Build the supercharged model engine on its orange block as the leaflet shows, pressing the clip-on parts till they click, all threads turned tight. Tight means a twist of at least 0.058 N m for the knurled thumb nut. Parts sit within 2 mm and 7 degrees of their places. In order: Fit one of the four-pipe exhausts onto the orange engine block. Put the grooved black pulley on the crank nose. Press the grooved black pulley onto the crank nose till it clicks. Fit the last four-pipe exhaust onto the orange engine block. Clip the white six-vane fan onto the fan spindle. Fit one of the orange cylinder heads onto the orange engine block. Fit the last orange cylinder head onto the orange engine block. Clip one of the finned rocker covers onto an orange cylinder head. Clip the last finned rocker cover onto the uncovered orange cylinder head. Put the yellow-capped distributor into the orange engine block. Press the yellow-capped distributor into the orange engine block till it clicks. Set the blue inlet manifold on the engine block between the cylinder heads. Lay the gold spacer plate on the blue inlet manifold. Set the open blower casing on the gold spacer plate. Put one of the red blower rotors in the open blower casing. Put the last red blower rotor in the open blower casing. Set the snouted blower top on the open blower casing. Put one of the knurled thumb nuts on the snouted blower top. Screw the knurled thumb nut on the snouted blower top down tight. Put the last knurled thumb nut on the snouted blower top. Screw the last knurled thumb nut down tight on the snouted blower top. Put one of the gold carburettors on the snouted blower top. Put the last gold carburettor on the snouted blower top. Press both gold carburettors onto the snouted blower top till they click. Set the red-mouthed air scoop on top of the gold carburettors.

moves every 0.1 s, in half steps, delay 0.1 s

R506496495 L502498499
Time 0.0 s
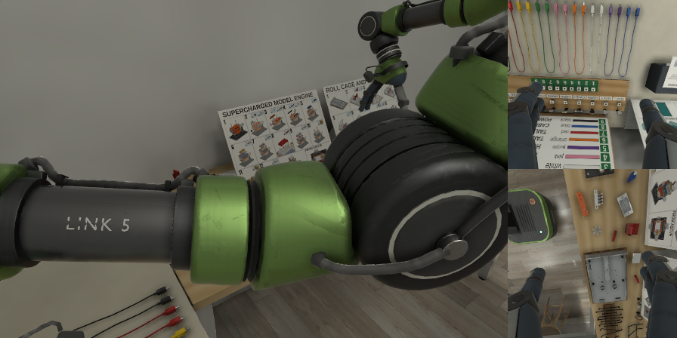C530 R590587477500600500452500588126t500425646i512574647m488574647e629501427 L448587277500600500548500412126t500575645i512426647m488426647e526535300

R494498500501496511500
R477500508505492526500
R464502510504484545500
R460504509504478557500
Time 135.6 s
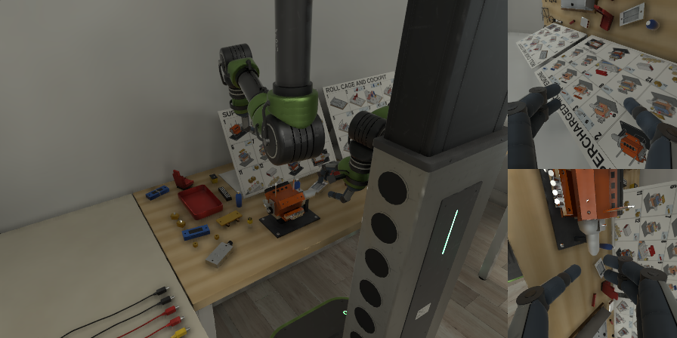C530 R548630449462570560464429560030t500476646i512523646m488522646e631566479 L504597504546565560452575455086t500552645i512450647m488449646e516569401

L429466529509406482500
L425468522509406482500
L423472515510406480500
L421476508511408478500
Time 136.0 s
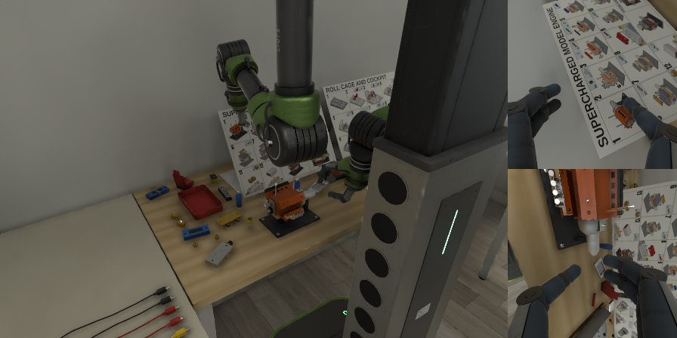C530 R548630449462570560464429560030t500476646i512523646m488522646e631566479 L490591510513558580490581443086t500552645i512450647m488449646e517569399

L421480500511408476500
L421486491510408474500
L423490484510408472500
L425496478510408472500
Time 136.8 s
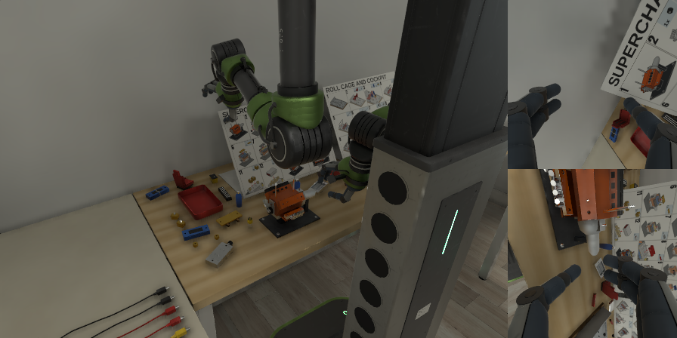C530 R548630449462570560464429560030t500476646i512523646m488522646e631566479 L467588506455555570556579473086t500552645i512450647m488449646e519569397

L450524456512412466500
L457530454511412464500
L464536452511414462500
L472542452513414462500
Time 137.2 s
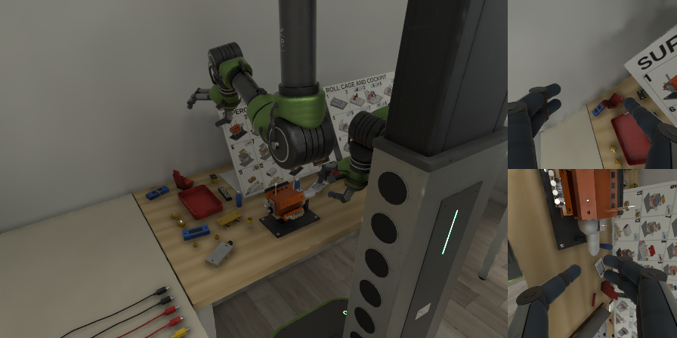C530 R548630449462570560464429560030t500476646i512523646m488522646e631566479 L459592499438562548574567509086t500552645i512450647m488449646e519569397

L481546453514414460500
L488550455514414460500
L496554457514414458500
L503558461515416456500
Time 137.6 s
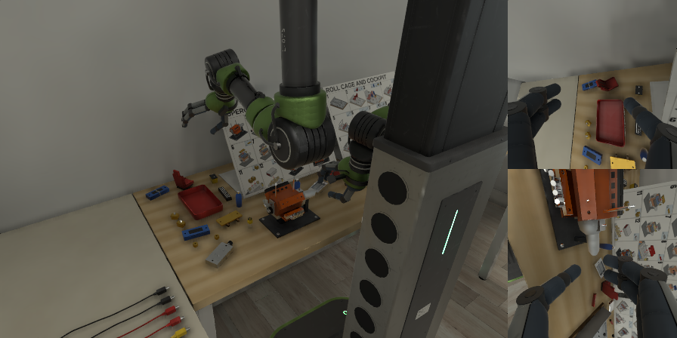C530 R548630449462570560464429560030t500476646i512523646m488522646e631566479 L455600491436573523573549547086t500552645i512450647m488449646e520569397

L508562465515416456500
L515566471515418455500
L519570477515418455500
L525572485516418453500
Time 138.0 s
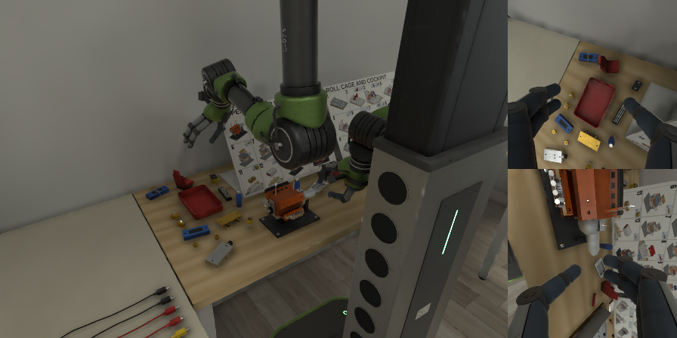C530 R548630449462570560464429560030t500476646i512523646m488522646e631566479 L456610485449586503553529579086t500552645i512450647m488449646e520569397

L530574490518418453500
L532578497518420453500
L533582501520420454500
L535588508520422452500
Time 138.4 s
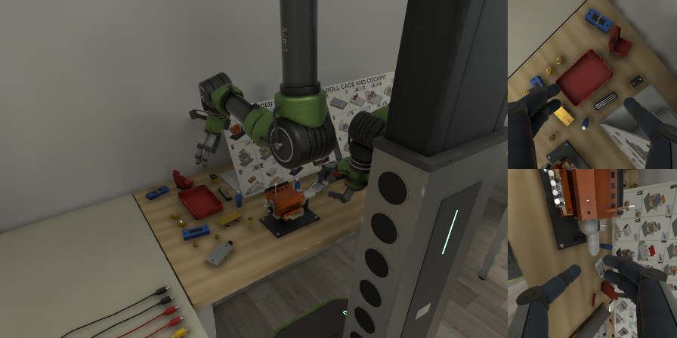C530 R548630449462570560464429560030t500476646i512523646m488522646e631566479 L461622484473596494519512597086t500552645i512450647m488449646e520569398

L535596515520420452500
L531602515519428456500
L525604514517440463500
L518588509514458475500
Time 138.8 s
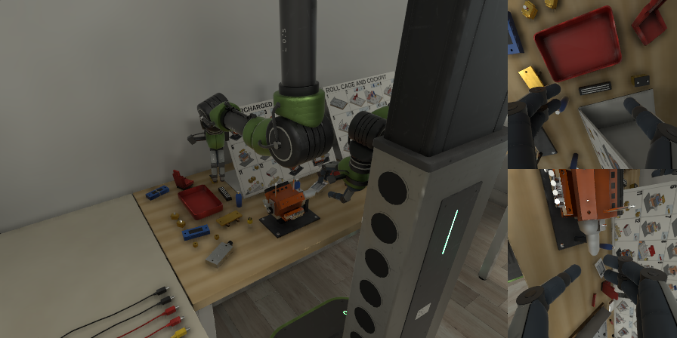C530 R548630449462570560464429560030t500476646i512523646m488522646e631566479 L467637486500600498480502598086t500552645i512449646m488449646e520569399

L511556505
hold
L502508501502496499500
hold
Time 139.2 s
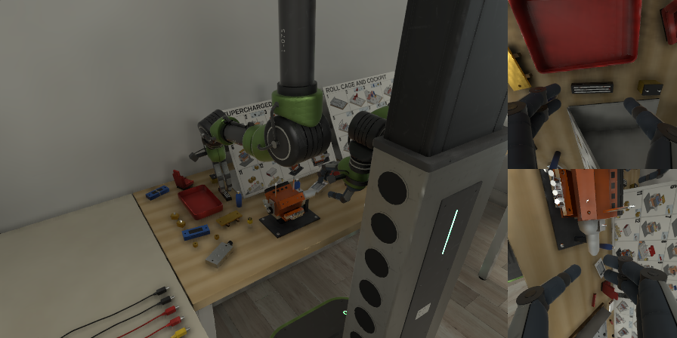C530 R548630449462570560464429560030t500476646i512523646m488522646e631566479 L468646487508600503467500594086t500552645i512449646m488449646e519569401

hold
hold
L501522498
L502544499
L502556499
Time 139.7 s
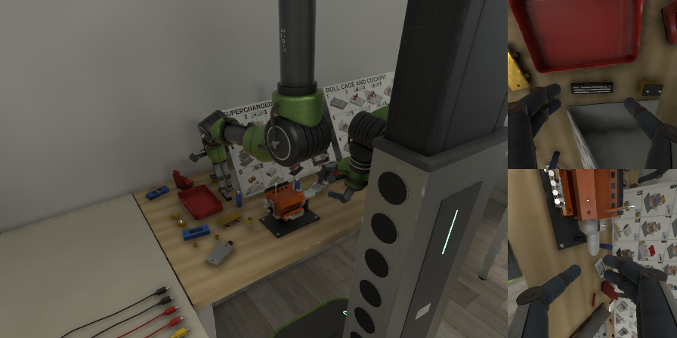C530 R548630449462570560464429560030t500476646i512523646m488522646e631566479 L468647487508600504466499594086t500552645i512449646m488449646e519569401

L502554499
L501544498
L501534498
hold
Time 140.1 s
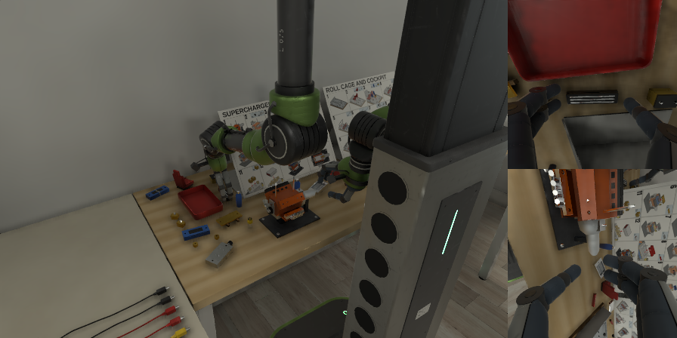C530 R548630449462570560464429560030t500476646i512523646m488522646e631566479 L469655487509600504466499594086t500552645i512449646m488449646e517569403

hold
hold
L502504499500502500500
hold
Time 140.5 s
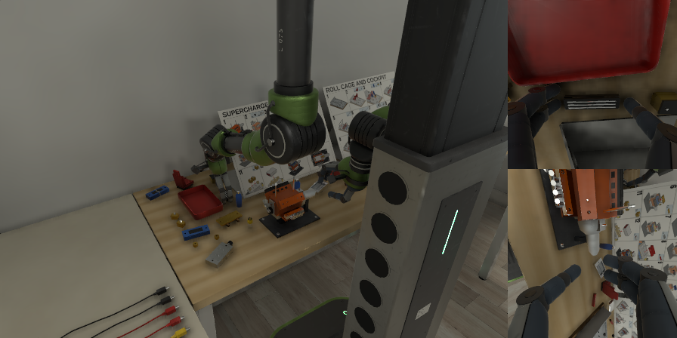C530 R549630449462570560464429560030t500476646i512523646m488522646e631566479 L468657487508600503466500594086t500552645i512449646m488449646e517569404

hold
Lt500495500i500505501m500504500
Lt500494500i500506500m500505500
Lt500494500m500505500
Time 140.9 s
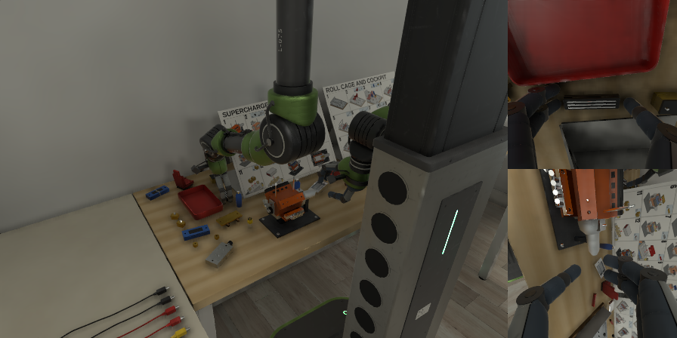C530 R549630449462570560464429560030t500476646i512523646m488522646e631566479 L469657487508600503467500594085t500551645i512449646m488450646e516569404

L501502498502500501500t500494500m500505500
Li500507501m500505500
Lt500500501m500501500
Lt500501500
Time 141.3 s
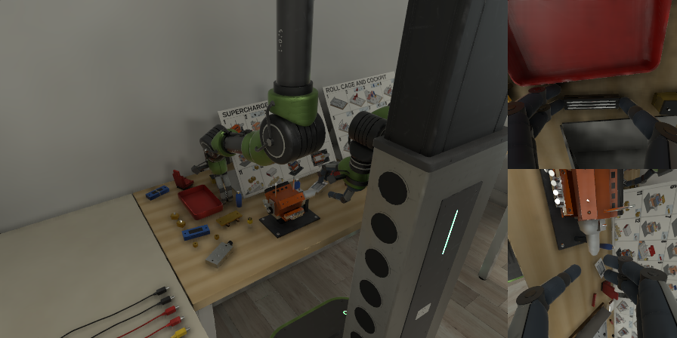C530 R549630449462570560464429560030t500476646i512523646m488522646e631566479 L469657487508600503467500594076t500545645i512450646m488454646e516569404

hold
hold
hold
Lt500493500m500505500
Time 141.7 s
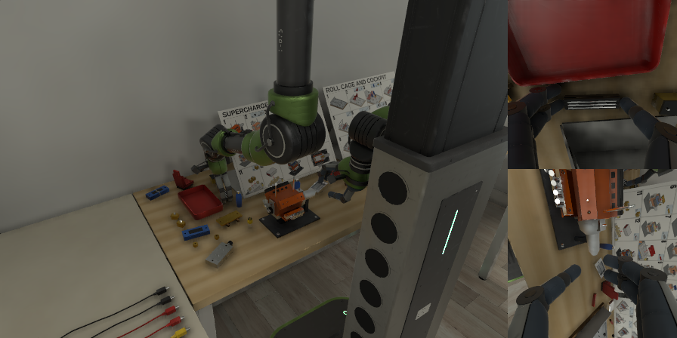C530 R549630449462570560464429560030t500476646i512523646m488522646e631566479 L469657487508600503467500594078t500547645i512451646m488454646e516569404

Lt500480498i500516500m500515499
Lt500469494i500526498m500525497
Li500526498m500527497
Li500514499
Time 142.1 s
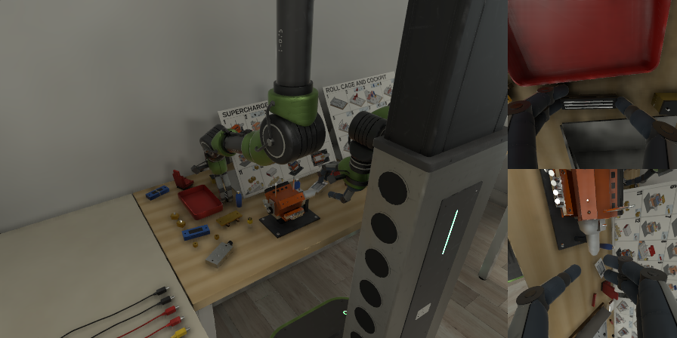C530 R549630449462570560464429560030t500476646i512523646m488522646e631566479 L469657487508600503467500594063t500538645i512466645m488450646e516569404

L502488499t500486498i500502500m500525498
L502470499t500493500i500493501m500521499
L501442498t500495500i500491501m500519499
L499416496t500497500i500491501m500516499
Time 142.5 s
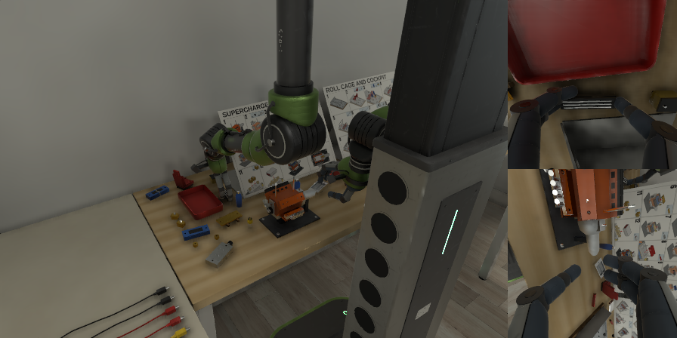C530 R548630449462570560464429560030t500476646i512523646m488522646e631566479 L469654487508600503467500594063t500539645i512469645m488450646e517569403

L493390488498504499500t500497500i500492501m500514500
L486380477496508501500t500497500i500494501m500512500
L471416464494520500500t500497500i500496500m500510500
L457464456492532500500t500497500i500497500
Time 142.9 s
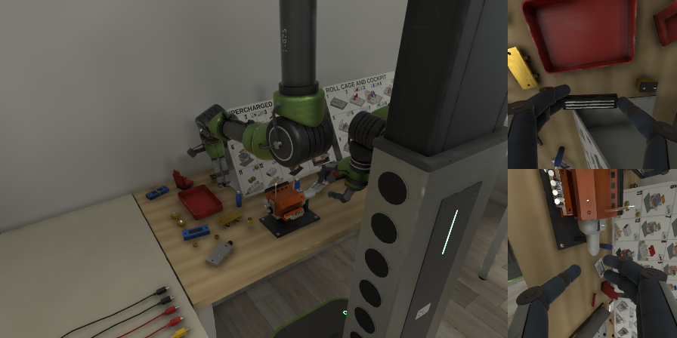C530 R548630449462570560464429560030t500476646i512523646m488522646e631566479 L467639485508600502469500595068t500542645i512462647m488452646e519569400

L449510454492538498500
L452528459496538499500t500494500i500501500m500512500
L464524473500528500500t500492500i500503500m500514500
L482514484500516500500t500491499
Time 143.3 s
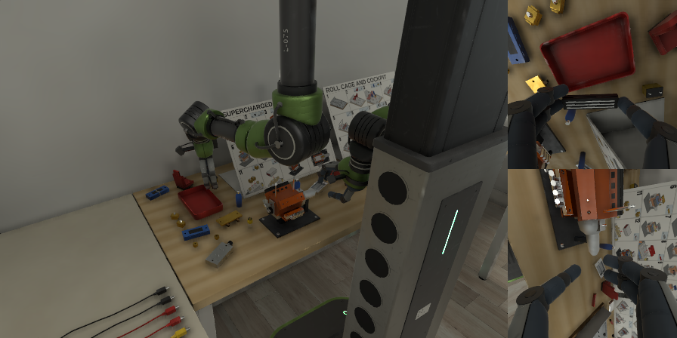C530 R548630449462570560464429560030t500476646i512523646m488522646e631566479 L460639479509600497487504599069t500543646i512460646m488453646e519569403

Lm500512500
hold
Lt500494500i500499500m500511500
Lt500495500m500510500
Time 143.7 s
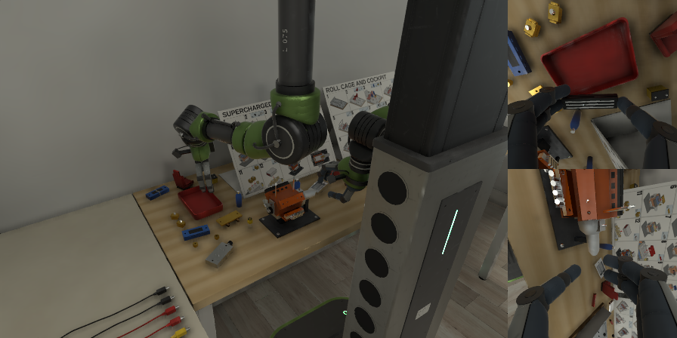C530 R548630449462570560464429560030t500476646i512523646m488522646e631566479 L458640478508600497492503600068t500542645i512462646m488453647e518569404

Lt500496500i500498500
B493501503
Lt500494499i500499500 B482503509
Lt500493499i500501500m500513499 B468505515
Lt500492499i500502500m500514499 B456506520
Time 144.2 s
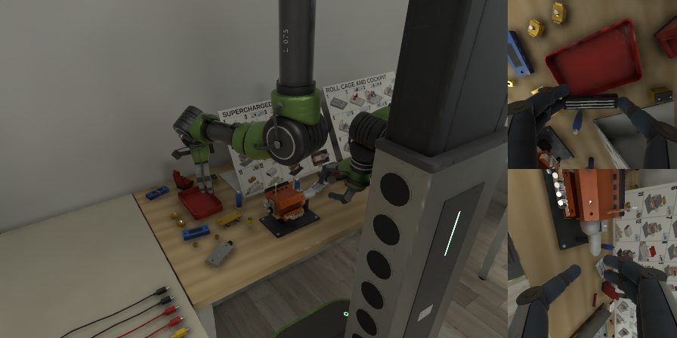C530 R549630447461571559463429560030t500476646i512523646m488522646e631566476 L458641475509600497491504599069t500543645i512461646m488453647e519569401

Lm500512499 B445507525
Lt500493500i500501500 B438508529
Lt500494500i500499500m500510500 B435508530
L499500502t500495500i500498500 B435508530
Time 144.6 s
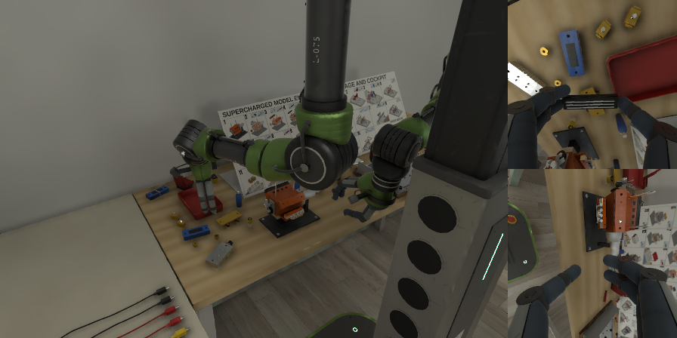C530 R556630424457570557459429557030t500476646i512523646m488522646e635566461 L464640445509600498484504599068t500543645i512462646m488453647e529569377

Lm500509500 B437508529
B443507527
Lt500493500i500501500m500511500 B452506523
Lt500492500m500513499 B463505518
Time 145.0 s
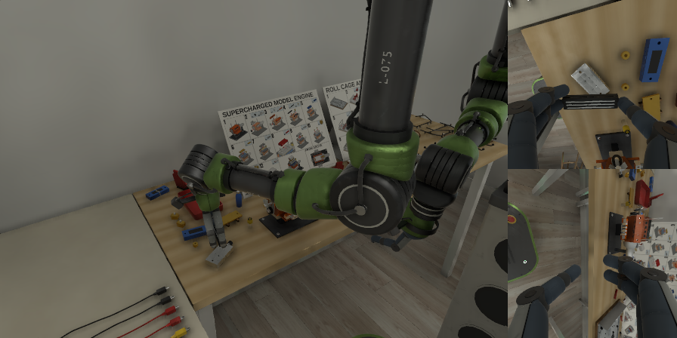C530 R565630399453570553455429553030t500476646i512523646m488522646e642566441 L472640412509600499476503597069t500543645i512461646m488453647e542569350

B475504512
Lm500511500 B489501506
Lt500493500 B504500511
B519501526
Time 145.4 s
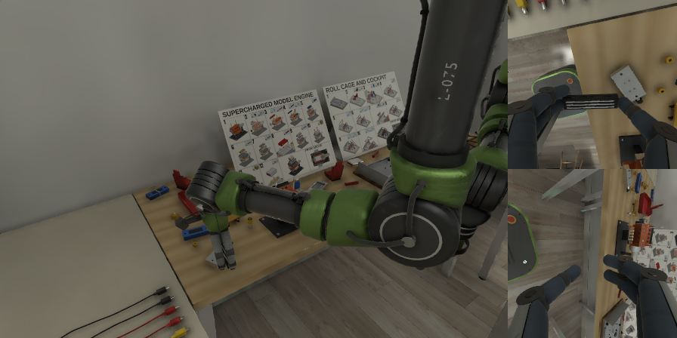C530 R571630387450570552453428551030t500476646i512523646m488522646e645566433 L477640397509600500472503596068t500543646i512462646m488453647e549569338

Lt500494499i500499500m500510499 B531504544
B537505554
B537504554
Lt500494500m500510500 B530503543
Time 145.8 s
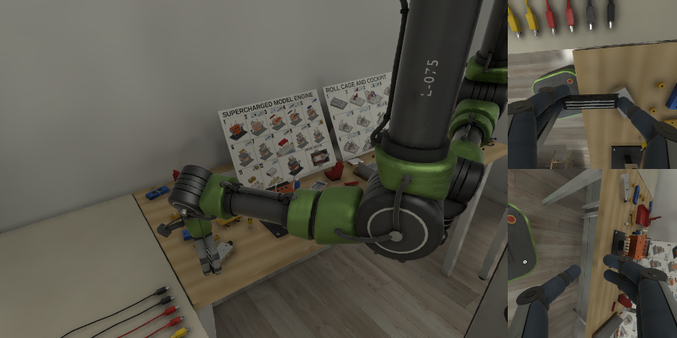C530 R560630393445570546447429546030t500476646i512523646m488522646e629566445 L465640392509600500462504592069t500543645i512461646m488453646e544569340

B517502525
Lt500495500
hold
Lt500494500
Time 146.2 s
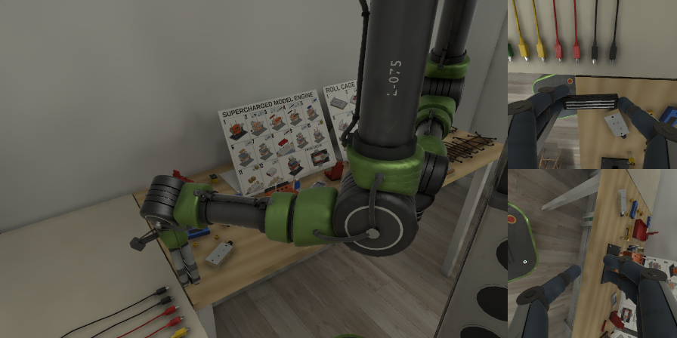C530 R550630395442571541443429542030t500476646i512523646m488522646e615566453 L456641387509600500454504589069t500543645i512461646m488453646e540569341

hold
hold
Lt500493500m500511500
hold
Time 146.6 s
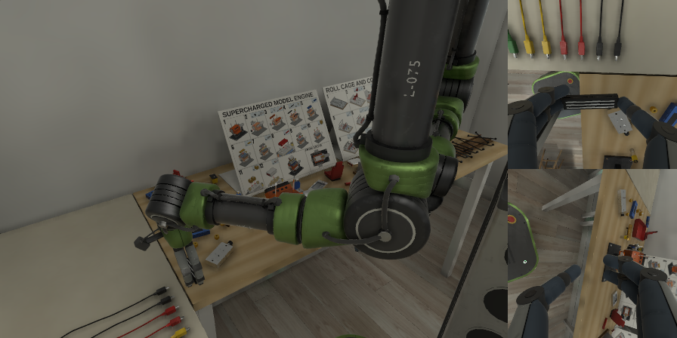C530 R552630394442570541444429542030t500476646i512523646m488522646e616566453 L458640386509600501454503589069t500543646i512461646m488453646e540569341

hold
hold
hold
hold
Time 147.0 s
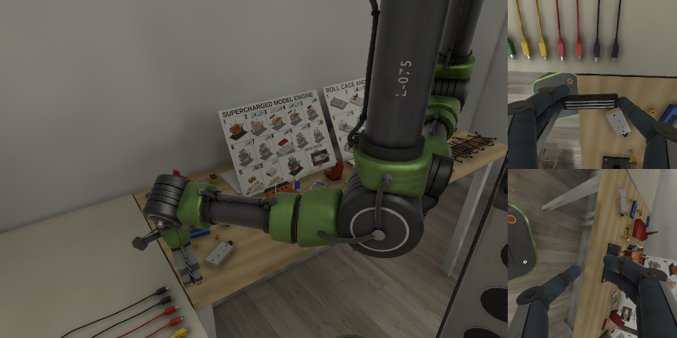C530 R551630395442570541444429542030t500476646i512523646m488522646e616566453 L457641386509600501454504589069t500543646i512461646m488453647e540569341

hold
L503500505500502500500
L520506525500514500500
L544512550500530500500
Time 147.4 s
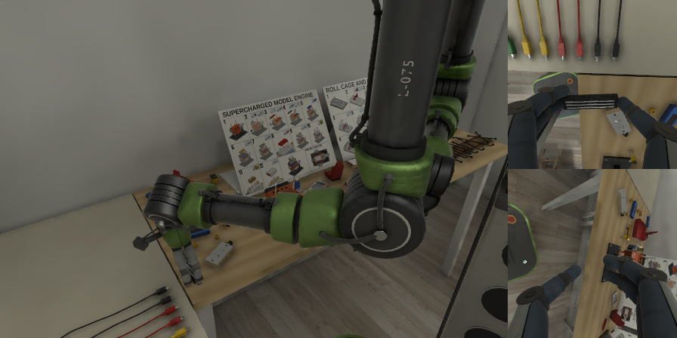C530 R551630395442570541444429542030t500476646i512523646m488522646e616566453 L457641386509600501454504589069t500543646i512461646m488453647e540569341

L573518578502550501500
L597522597502564499500
L617522605504574499500
L629520607504578499500
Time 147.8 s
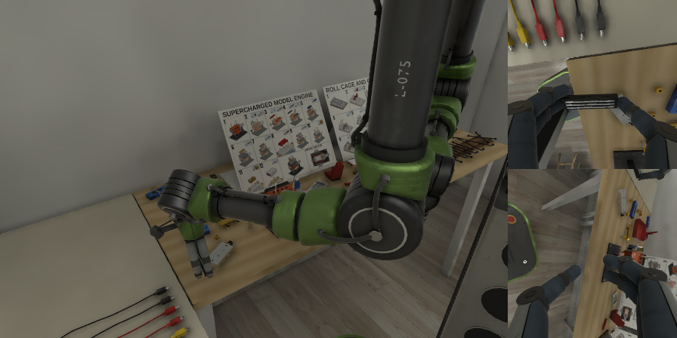C530 R551630395442570541444429542030t500476646i512523646m488522646e616566453 L466643396509600499474504596069t500543646i512461646m488453647e540569340

L635518596505578497500
L630518582507574498500
L611526562507560498500
L585532544505546497500
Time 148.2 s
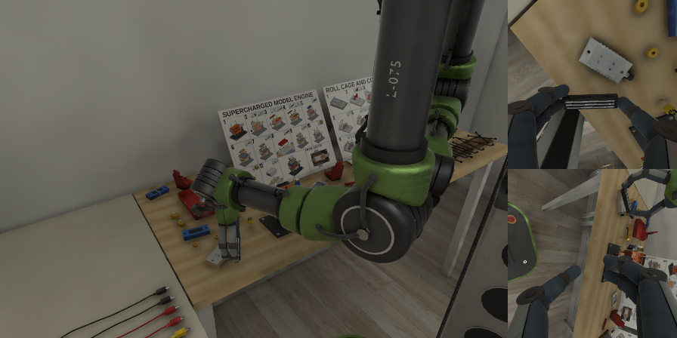C530 R551630395442570541444429542030t500476646i512523646m488522646e616566453 L485646411508600497514502599069t500543646i512461646m488453647e539569339

L555528525505528497500
L528518512
hold
hold
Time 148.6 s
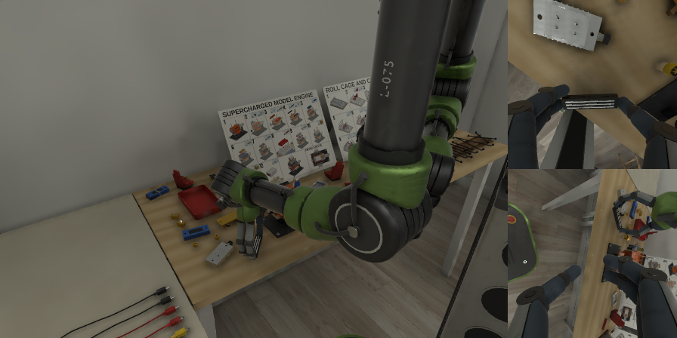C530 R551630395442570541444429542030t500476646i512523646m488522646e616566453 L496650417508600497534500594069t500543646i512461646m488453647e538569339

hold
hold
L502512501
L503524503499500498500
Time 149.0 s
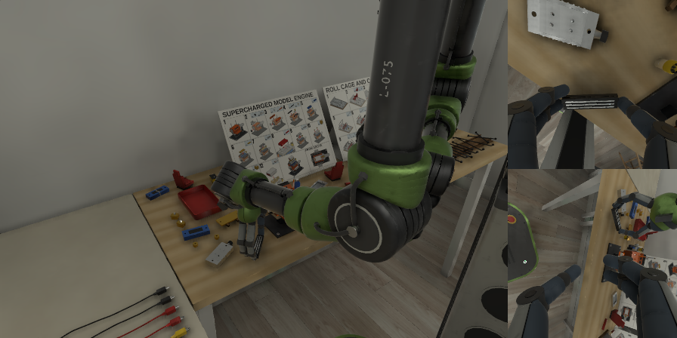C530 R551630395442570541444429542030t500476646i512523646m488522646e616566453 L496651417509600498535499594069t500543646i512461646m488453647e538569339

L503532503
L504530501
L502524501
L502516501
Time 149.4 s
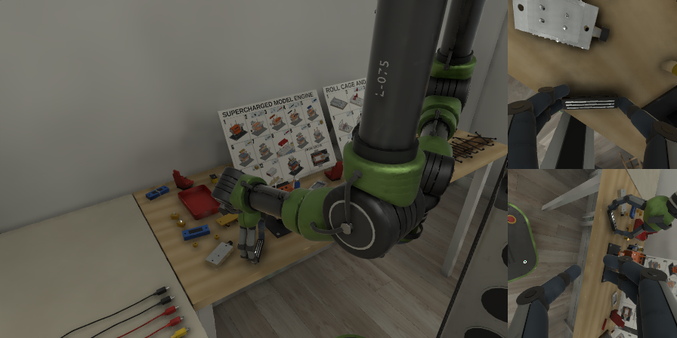C530 R551630395442570541444429542030t500476646i512523646m488522646e616566453 L496655417510599497534499594069t500543646i512461646m488453647e537569340

hold
hold
L501502498t500493499i500501500
hold
hold
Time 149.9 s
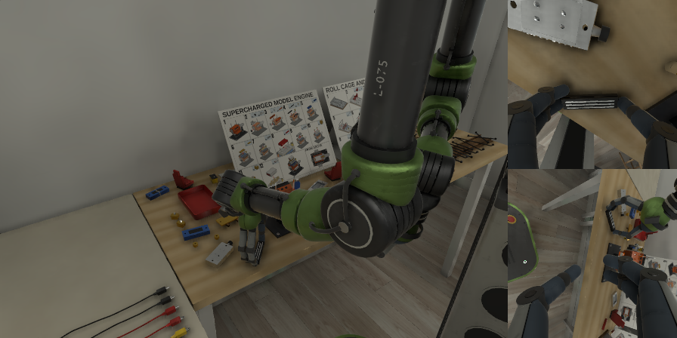C530 R551630395442570541444429542030t500476646i512523646m488522646e616566453 L496657418509600497535500594069t500543646i512461646m488453647e536569341

R496508528500512492500t500501500 Lt500495500m500509500
R491518560501526484500t500504499i500497500m500497500 Lt500498500m500503500
R492528591499540475500t500502500i500498500m500498500 Lt500501500i500499500m500499500
R496534607496548470500t500505498i500497499m500497499 Lt500502500i500497500m500498500
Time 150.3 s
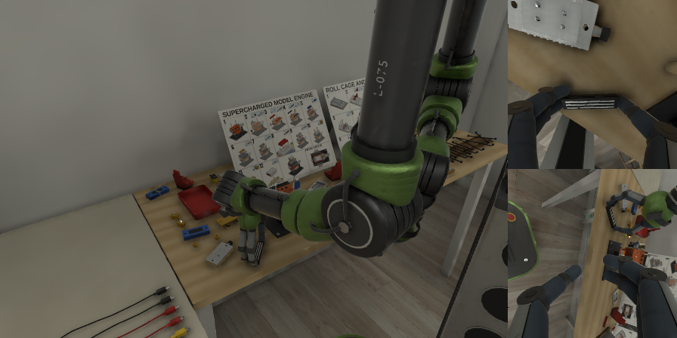C530 R551631398446572544443430544028t500477645i512523646m488522646e617566452 L496657418509600497534500594069t500543645i512461646m488452647e536569341

R507534612493552469500t500499500i500499500m500500501 Lt500504500i500496500m500497500
R516534609488552469500m500501500 L502498499t500504500i500494500m500496500
R527532602484554470500t500498501 L501482498t500509500i500484500m500492500
R533530593481554472500 L500462494499502502500i500483500m500496500
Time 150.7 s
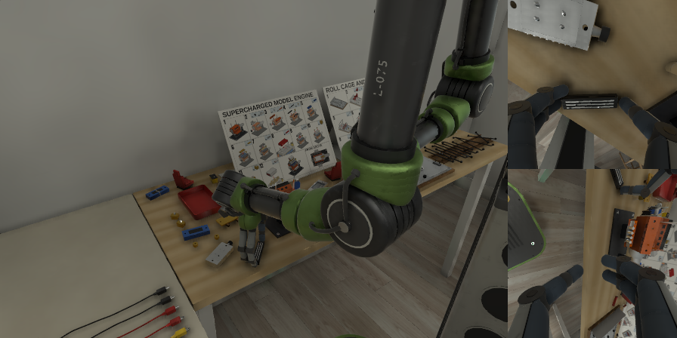C530 R551636415471580552447441561025t500479645i512520646m488521647e626565447 L496657418509600497535500594075t500546645i512459646m488449647e536569341

R538528584476554474500 L488444476497512512500i500490500m500501500
R543524575473554478500 L474438453493524523500i500499500
R546522564472554481500 L458448429489542536500m500502500
R546520555469554485500 L446464415486558548500
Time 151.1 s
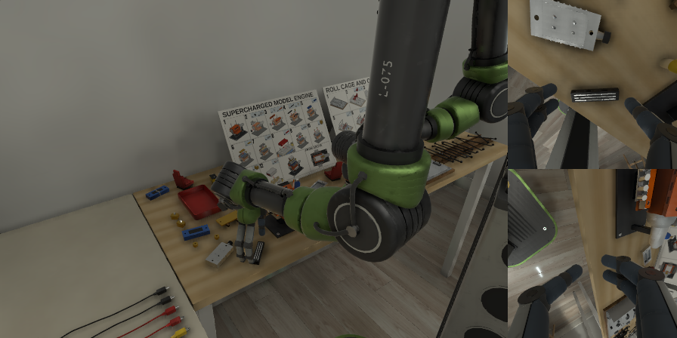C530 R557641429498589546460457581026t500478645i512520646m488521646e632564437 L495650415505600496539502592091t500554645i512445646m488447647e539569338

R547518547468554489500 L443476417485570552500
R545514540467556492500 L444478427485576552500
R541512531466556496500 L450474444485580550500
R538508526466556501500 L457470456486584548500
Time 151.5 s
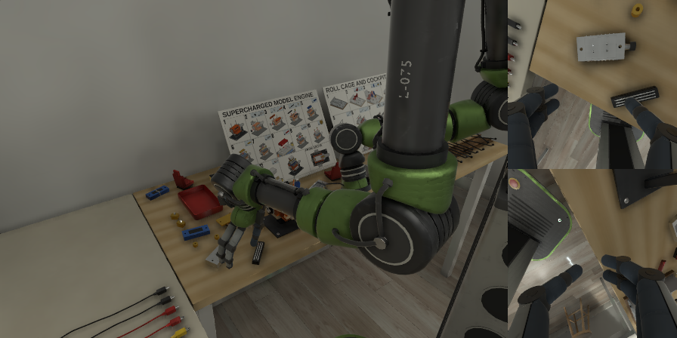C530 R565644436516595528483475595026t500478645i512520646m488521646e635564425 L486645403477597492564521574090t500554645i512447646m488447647e545568332

R533506522465556506500 L464468473487586544500
R528504519468554509500 L472466483486588540500
R518502511476540510500 L478464496487588538500
L484462504485590535500
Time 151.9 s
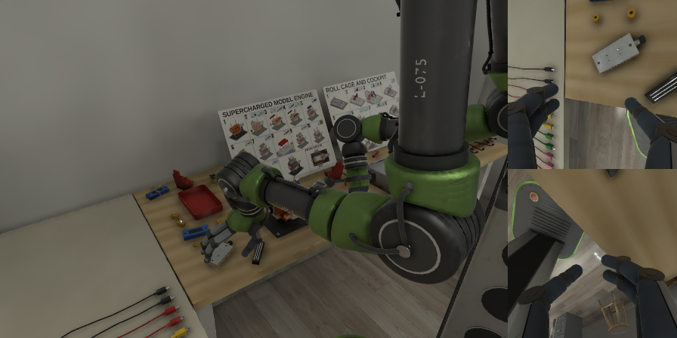C530 R570646440519598504512494599026t500478645i512520646m488521646e632563412 L479641397453588502582543538090t500554645i512447646m488447647e549567328

L492462512486590533500
L501464519485592531500
L507466525486592527500
L514468529486592527500
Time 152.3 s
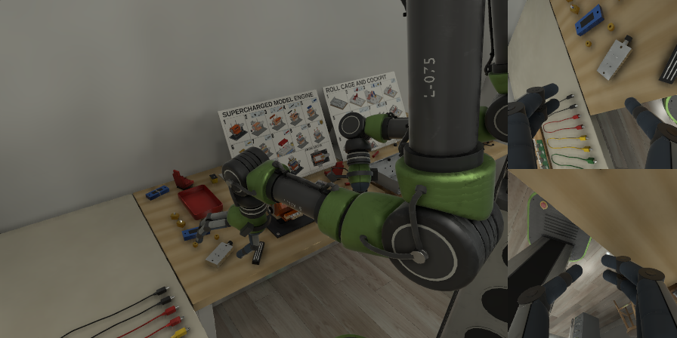C530 R571646440517599496522500597026t500478645i512520646m488521646e630563409 L477635399443579522580559495090t500554645i512447646m488447647e551566325

L520472531484592525500
L526474533484592525500
L530478534483592522500
L534480533481592522500
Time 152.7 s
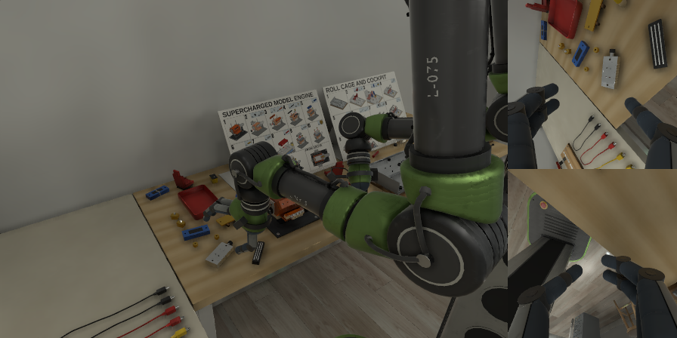C530 R571646440517599496522500597026t500478645i512520646m488521646e630563409 L479630404449574543559567454090t500554645i512447646m488447647e552565322

L537484530482594520500
L540488528480594519500
L543494525480592519500
L543498523477592520500
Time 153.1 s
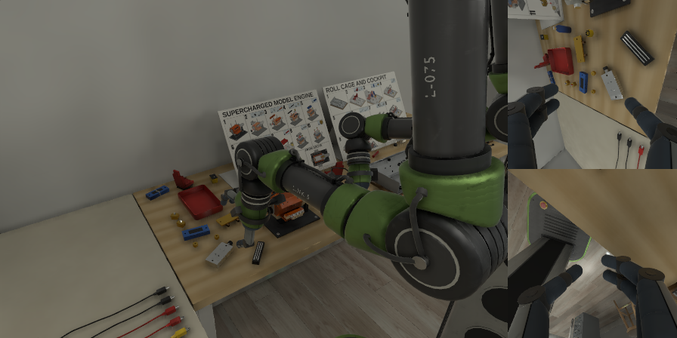C530 R571646440517599496522500597026t500478645i512520646m488521646e630563409 L485627410466574558521566428090t500554645i512447646m488447647e551565321

L544504519475592520500
L541506516475592520500
L540512514473592519500
L536514511473590519500
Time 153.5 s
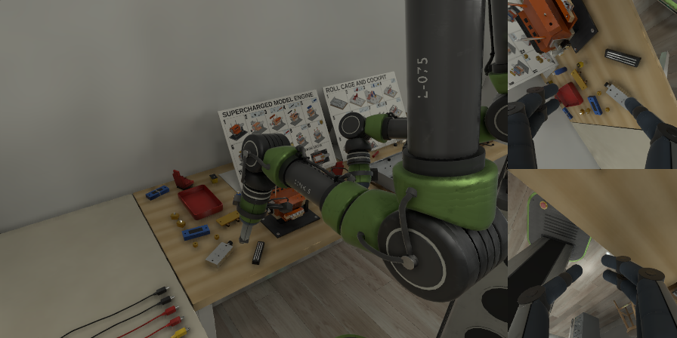C530 R571646440517599496522500597026t500478645i512520646m488521646e630563409 L492628413487579560476556421090t500554645i512447646m488447647e549566321

L533520508471590521500
L527522506470590523500
L524526505469590522500
L518528503468588524500
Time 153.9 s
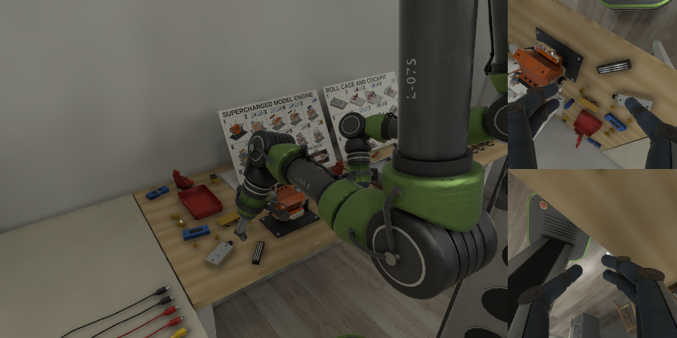C530 R571646440517599496522500597026t500478645i512520646m488521646e630563409 L498630414505587549435540435090t500554645i512447646m488447647e545566322

L512530503465588525500
L507534504465586525500
L500536506465586527500
L496542507465584527500
